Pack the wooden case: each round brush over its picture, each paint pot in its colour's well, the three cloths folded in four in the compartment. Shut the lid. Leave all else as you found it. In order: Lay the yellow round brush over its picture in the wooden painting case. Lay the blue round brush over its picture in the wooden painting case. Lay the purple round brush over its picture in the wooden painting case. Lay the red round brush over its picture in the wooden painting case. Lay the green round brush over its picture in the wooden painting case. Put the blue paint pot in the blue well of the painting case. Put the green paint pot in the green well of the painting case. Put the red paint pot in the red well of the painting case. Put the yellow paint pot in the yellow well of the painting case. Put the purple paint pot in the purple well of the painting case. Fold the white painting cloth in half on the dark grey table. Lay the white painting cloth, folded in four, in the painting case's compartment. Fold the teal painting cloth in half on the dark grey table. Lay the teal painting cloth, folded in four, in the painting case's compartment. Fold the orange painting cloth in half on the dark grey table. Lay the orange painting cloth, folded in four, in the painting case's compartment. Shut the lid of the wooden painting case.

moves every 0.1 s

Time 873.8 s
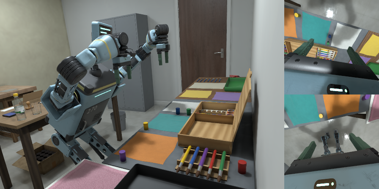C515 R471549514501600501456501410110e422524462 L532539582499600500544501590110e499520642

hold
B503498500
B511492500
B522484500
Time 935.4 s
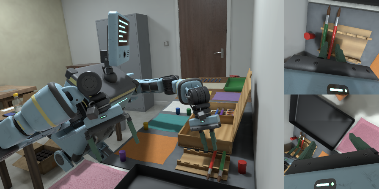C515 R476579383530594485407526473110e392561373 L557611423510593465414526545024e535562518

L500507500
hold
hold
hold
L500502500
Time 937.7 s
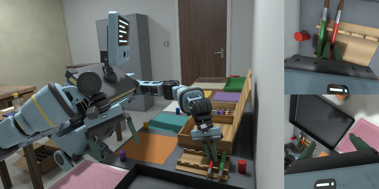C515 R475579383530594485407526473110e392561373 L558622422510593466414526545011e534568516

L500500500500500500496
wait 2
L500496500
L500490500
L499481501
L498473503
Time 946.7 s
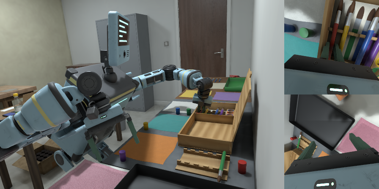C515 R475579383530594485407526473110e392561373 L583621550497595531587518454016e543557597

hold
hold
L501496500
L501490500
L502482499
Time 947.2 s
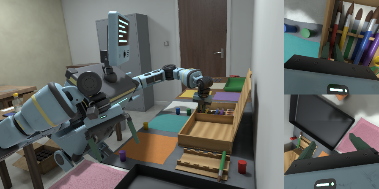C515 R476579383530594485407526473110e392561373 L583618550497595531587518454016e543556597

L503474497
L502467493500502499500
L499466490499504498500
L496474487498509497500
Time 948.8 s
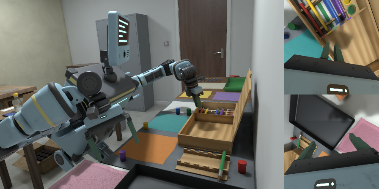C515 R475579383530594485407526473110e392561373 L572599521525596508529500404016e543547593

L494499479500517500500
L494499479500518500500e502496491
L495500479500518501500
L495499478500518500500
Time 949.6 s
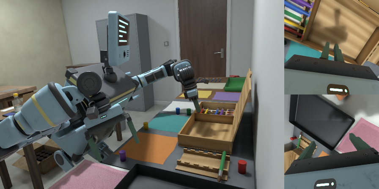C515 R475579383530594485407526473110e392561373 L567598501525597493471501404016e545547582

L495500477500518500500
L496500477500517499500
L497500476500517499500
L497500476500517498500e502499486
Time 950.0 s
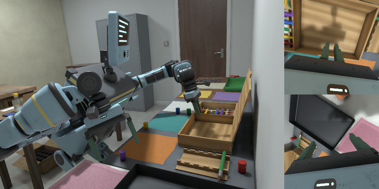C515 R475579383530594485407526473110e392561373 L565598491524596487447501415016e547547576

L497500476500518497500e501497486
L498500476500518497500
L498500476500517497500
L498500476500517497500
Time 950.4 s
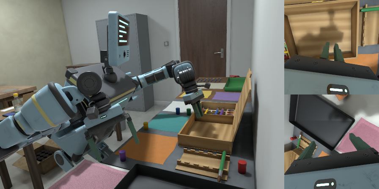C515 R475579383530594485407526473110e392561373 L563598481524595481429504430016e547547569

L498501475501517497500
L499501475500517497500
L499501475500518497500
L499501476500518497500
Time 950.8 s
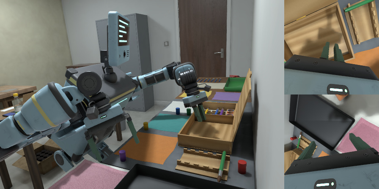C515 R475579383530594485407526473110e392561373 L562599469522594475411508454016e548549561

L498501476500517497500
L499501476500517497500
L500502477500517497500
L500502477500517497500
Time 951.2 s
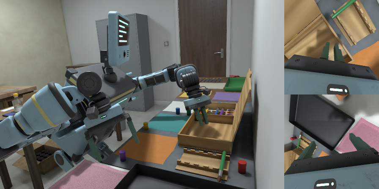C515 R475579383530594485407526473110e392561373 L561599459519593469403512479016e547551554

L500502476500517496500
L501503471501517495500
L502505466502517494500
L503506463502517494500
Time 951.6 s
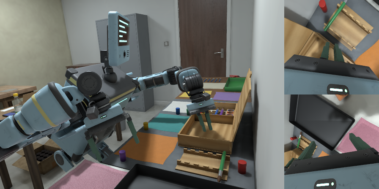C515 R475579383530594485407526473110e392561373 L561601445517593466402520505016e545553543

L504506464502516493500
L505506464501516493500
L505507465501516493500
L505508467502516493500
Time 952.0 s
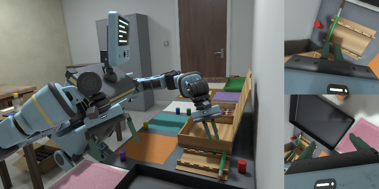C515 R475579383530594485407526473110e392561373 L563604431517592464408528526016e540557527

L505508469502516493500
L504511475501512495500
L503516483500507497500
L502515492
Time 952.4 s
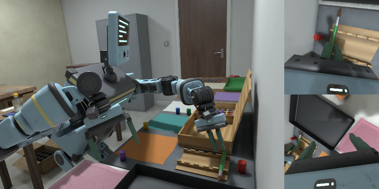C515 R475579383530594485407526473110e392561373 L564610420517591462417534543016e532562515

L501512498
L500507499
hold
L500500500
hold
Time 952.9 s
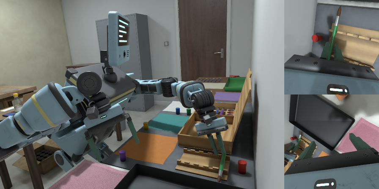C515 R475579383530594485407526473110e392561373 L564612419518591462417534543016e532564514

hold
hold
L500502500500500500510
L501505500
L501509499
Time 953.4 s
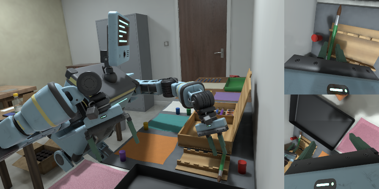C515 R475579383530594485407526473110e392561373 L564614419518591462416534543026e532564514

L502512499
L503513499500501500500
L504512498
L503512498
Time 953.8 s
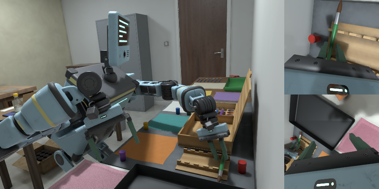C515 R475579383530594485407526473110e392561373 L566619419517591462417534544026e531568513

L503510499
L502507499
L501504499
hold
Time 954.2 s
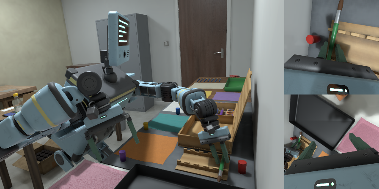C515 R475579383530594485407526473110e392561373 L566622418517591462417534544026e530570512

hold
hold
L500500500500500500494
hold
L500500500500500500494
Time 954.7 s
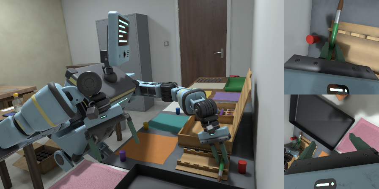C515 R475579383530594485407526473110e392561373 L566622418517591462417534544020e530570512

hold
L500500500500500500495
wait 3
L500500500500500500496
L500500500500500500504
hold
hold
L500496500
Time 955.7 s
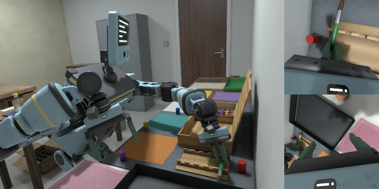C515 R475579383530594485407526473110e392561373 L566622418517591462417534544013e530570512

L499490500
L499481501
L498473502500499500500
L495466507500498501500
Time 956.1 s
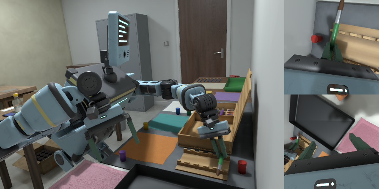C515 R476579383530594485407526473110e392561373 L566614419518591462417534543013e531565513

L491465514500497502500
L489474521501492505500
L488486526501487508500e513484525
L486492531501485509500e515484530
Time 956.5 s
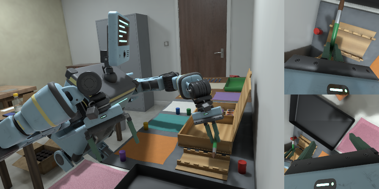C515 R475579383530594485407526473110e392561373 L562603427516592465410528533013e537557522

L485493535501484509500e516489533
L484494537501484509500e513490534
L484493536501485509500e511491531
L486495536502485510500e509495532
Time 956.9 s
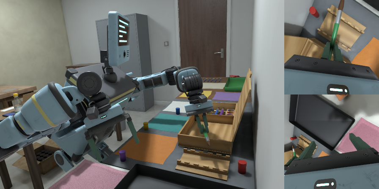C515 R475579383530594485407526473110e392561373 L555600443512595470402516511013e543552537

L488494536501484510500e508495531
L490495536501484509500e506494532
L492494535501484508500e505495529
L495496532501484506500e503495528
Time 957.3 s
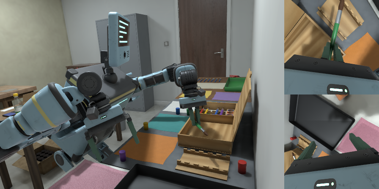C515 R475579383530594485407526473110e392561373 L552598457506596473401504490013e547550551

L498496527500483503500e501493526
L500498525500482501500
L501497524500482500500
L502498525500482500500
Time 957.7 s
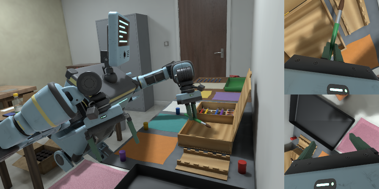C515 R475579383530594485407526473110e392561373 L551596469509596475407500464013e547547561

L504498525500483500500
L505497525501483501500
L505498525501482501500
L506499525500482500500
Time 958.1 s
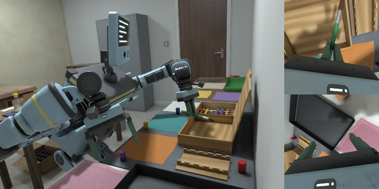C515 R476579383530594485407526473110e392561373 L553595480515597479420500441013e547546570

L507499525500482500500
L508499524500482500500
L508499523500482500500
L508499523500482500500e496496516
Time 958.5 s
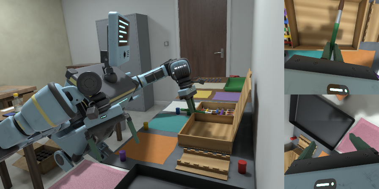C515 R475579383530594485407526473110e392561373 L557594492521597485442500419013e546545578

L509499523500483500500e496496513
L510499523501483500500e496497513
L510500522501482500500
L511500522500482500500
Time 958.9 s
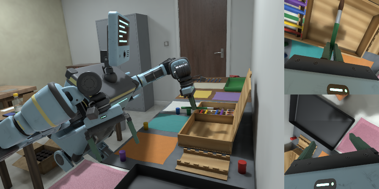C515 R475579383530594485407526473110e392561373 L562594502524597492466500406013e544544584

L511500521500482500500
L511501521500482500500
L512501520500482499500
L513501520500482499500
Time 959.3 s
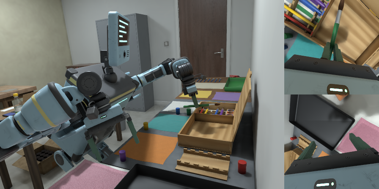C515 R475579383530594485407526473110e392561373 L567595511526597498493500400013e543545589

L513500519500483500500
L514501519501482500500e497497506
L514501518501482500500
L513501517500483500500
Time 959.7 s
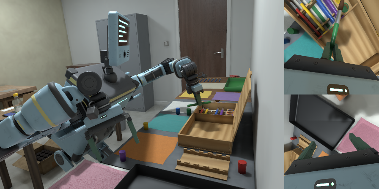C515 R475579383530594485407526473110e392561373 L574595519525597506520501402013e542544591

L513502517500482500500
L513503517500482500500
L512503516500482499500
L512502515500482499500
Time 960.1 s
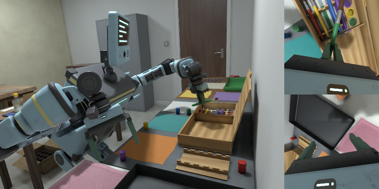C515 R476579383530594485407526473110e392561373 L580596526523597512546500411013e542546593

L512503514500483500500
L515505517500483500500
L518506521500482500500
L519508521500482500500e500501501
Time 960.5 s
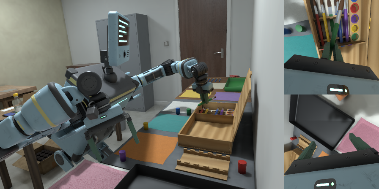C515 R475579383530594485407526473110e392561373 L587598534519597518568500427013e543547594

L519511519500482500500
L518511516500482499500
L515513514501483499500
L512516511500488500500
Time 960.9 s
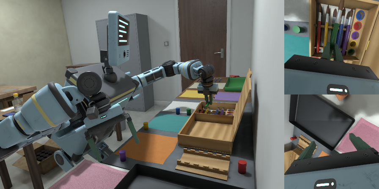C515 R476579383530594485407526473110e392561373 L595603541513596523586500448013e544549592

L509520507500493500500
L505518504
L501514501
L499507500500500500500
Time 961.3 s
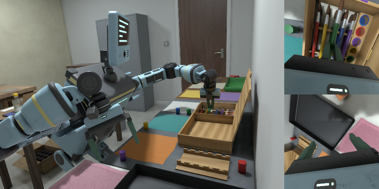C515 R476579383530594485407526473110e392561373 L597611543512596523589500454013e545553592

hold
hold
L500502500
L501504500
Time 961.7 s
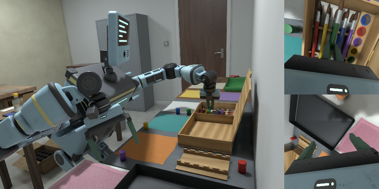C515 R475579383530594485407526473110e392561373 L597612543512596523589500454013e545553592

L501509500
L500512500499500500500
L500512500
L500510500
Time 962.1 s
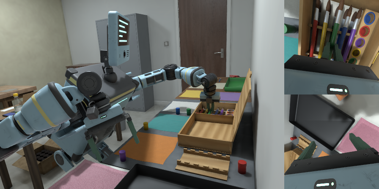C515 R475579383530594485407526473110e392561373 L597616543512597523589500454013e545555592

L500508500
L500504500
L500501500
hold
L500500500
hold
L500501500
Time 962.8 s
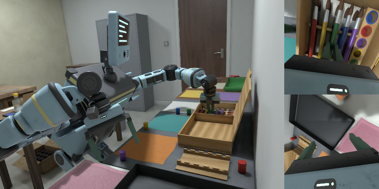C515 R475579383530594485407526473110e392561373 L597618543512597523589500454013e545556592

L500502500
L500503500
L500504500
L500504500
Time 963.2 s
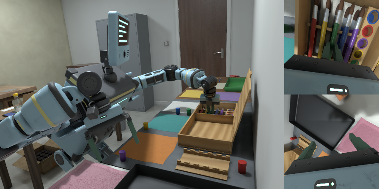C515 R475579383530594485407526473110e392561373 L597619543512597523589500454013e545556592

L500503500
L500502500
L500502500
L500502500
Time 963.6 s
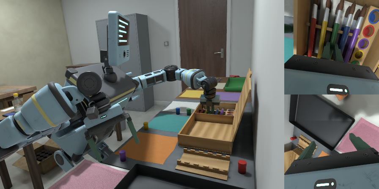C515 R475579383530594485407526473110e392561373 L597621543512597523589500454013e545557592

L500502500
L500500500
hold
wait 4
L500500500500500500510
